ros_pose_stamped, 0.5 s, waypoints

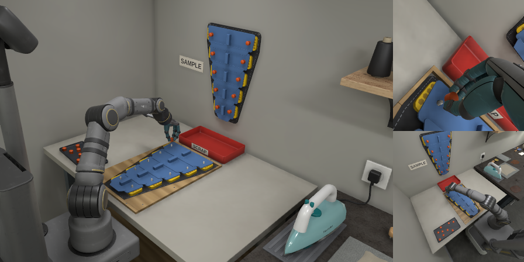R 607 213 60, -1 0 -100, 100 -2 -1, 10, tips 13 26 104, 17 50 105, 3 48 106. Base. Camera -379 -830 809, 66 60 -44, 69 -73 4
pose: {position: {x: 0.6067, y: 0.2129, z: 0.0598}, orientation: {x: -0.714, y: -0.700, z: 0.002, w: 0.002}}
gripper: {position: 0.0103}
thumb: {thumb_x: 0.0129, thumb_y: 0.0264, thumb_z: 0.1044}
index: {index_x: 0.0174, index_y: 0.0504, index_z: 0.1051}
middle: {middle_x: 0.0031, middle_y: 0.0483, middle_z: 0.1056}
base: {forward: 0.0000, left: 0.0000, turn_left: 0.000}

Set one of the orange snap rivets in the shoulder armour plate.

pose: {position: {x: 0.6076, y: 0.2136, z: 0.0456}, orientation: {x: -0.714, y: -0.700, z: 0.000, w: 0.001}}
gripper: {position: 0.0000}
thumb: {thumb_x: 0.0138, thumb_y: 0.0340, thumb_z: 0.1020}
index: {index_x: 0.0170, index_y: 0.0450, index_z: 0.1034}
middle: {middle_x: 0.0034, middle_y: 0.0452, middle_z: 0.1044}
base: {forward: -0.0001, left: 0.0000, turn_left: 0.000}
